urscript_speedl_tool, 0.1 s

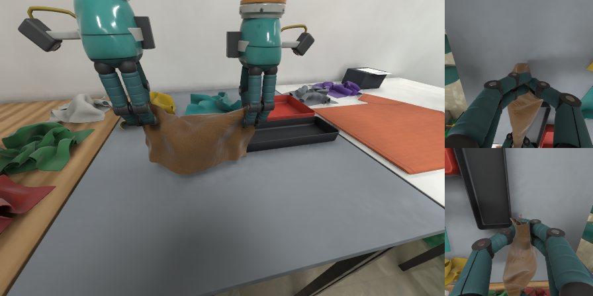R 52 140 275, 0 100 -1, 20 -1 -98, 0, tips 0 -8 145, 12 7 146, -12 10 146. L -125 125 226, 0 100 0, -21 0 98, 0, tips 0 24 143, 12 11 141, -12 10 141. Base. Head -12 38. Camera 248, 0 61 79, 100 0 0

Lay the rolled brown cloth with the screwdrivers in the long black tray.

speedl(in_tool([0.000, 0.000, 0.000, 0.00, 0.00, 0.00]), a=5) # right
rq_move(255) # right
set_thumb([0.000, 0.000, 0.000]) # right
set_index([0.000, 0.000, 0.000]) # right
set_middle([0.000, 0.000, 0.000]) # right
speedl(in_tool([0.000, 0.000, 0.000, 0.00, 0.00, 0.00]), a=5) # left
rq_move(254) # left
set_thumb([0.000, 0.000, 0.000]) # left
set_index([0.000, 0.000, 0.000]) # left
set_middle([0.000, 0.000, 0.000]) # left
set_base([0.002, -0.040, 0.00])
set_head([0.00, 0.00])
